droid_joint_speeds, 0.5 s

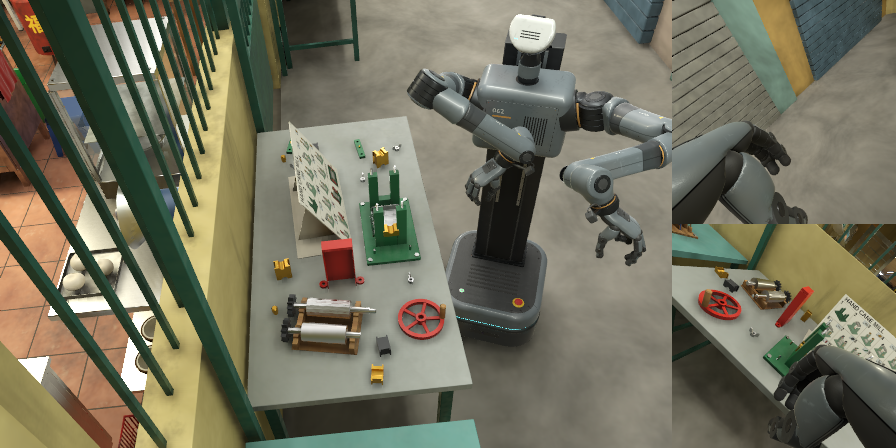R joints 123 40 -104 128 -82 90 -18, 317 -64 183, 1 0 -100, 53 -85 1, 19, tips 17 29 123, 25 64 125, 6 64 124, -14 64 121. L joints 93 70 -75 102 78 -115 141, 604 299 347, 17 -4 -98, 5 -100 5, 50, tips 17 -13 124, 27 -80 124, 6 -80 124, -13 -40 66. Torso joints 640. Base. Camera 1704 54 1547, -62 -29 -73, -33 94 -9

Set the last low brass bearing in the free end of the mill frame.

[0.00, 0.00, 0.00, 0.01, 0.00, 0.00, 0.01, 0.80, 0.000, 0.000, 0.000, 0.000, 0.000, 0.000, 0.000, 0.000, 0.000, 0.000, 0.000, 0.000, 0.00, 0.01, 0.00, 0.01, 0.00, 0.00, 0.01, 0.47, 0.000, 0.000, 0.000, 0.000, 0.000, 0.000, 0.000, 0.000, 0.000, 0.000, 0.000, 0.000, 0.000, 0.292, 0.000, -0.002]
